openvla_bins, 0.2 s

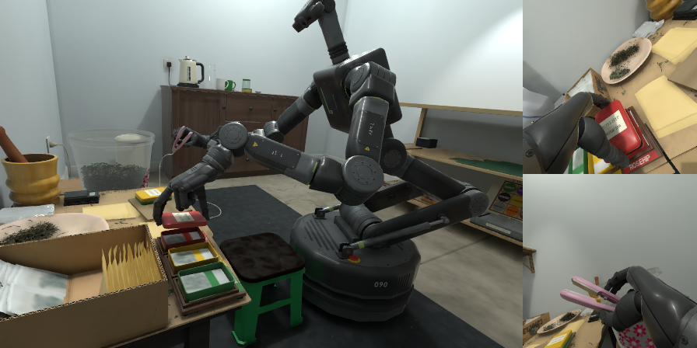R -344 -144 1190, -20 44 -88, -74 -65 -16, 35, tips 12 21 124, 24 71 125, 7 70 125, -10 41 61, -22 40 56. L -186 103 664, -12 98 15, 86 3 50, 96, tips 15 10 124, 24 -102 125, 7 -102 126, -10 -43 56, -22 -42 51. Base. Camera 379, 8 -96 -28

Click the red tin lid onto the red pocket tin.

128 128 128 128 128 128 53 128 128 128 128 128 128 128 128 128 128 128 128 128 128 128 128 132 129 128 128 128 218 128 128 128 128 128 128 128 128 128 128 128 128 128 128 128 128 128 128
